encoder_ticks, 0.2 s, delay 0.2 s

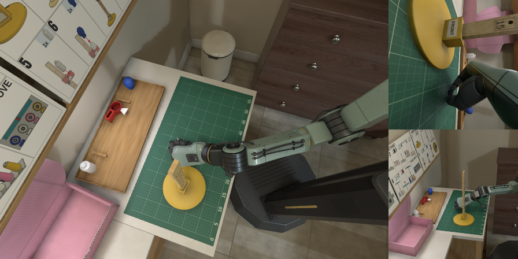R joints -86 -3 99 -38 -53 -11, 251 488 17, 71 3 -70, -4 100 0, 6, tips 20 40 149, 21 76 151, 8 53 89, -13 48 80. Torso joints 689. Base. Camera 10 513 810, 33 -11 -94, -35 -94 -1
1073,2015,3175,1614,1443,1920,6,20,40,149,21,76,151,8,53,89,-13,48,80,689,0,0,2048

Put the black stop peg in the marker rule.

1074,2015,3173,1615,1442,1919,0,20,46,147,22,67,149,8,53,88,-13,48,78,689,0,0,2048
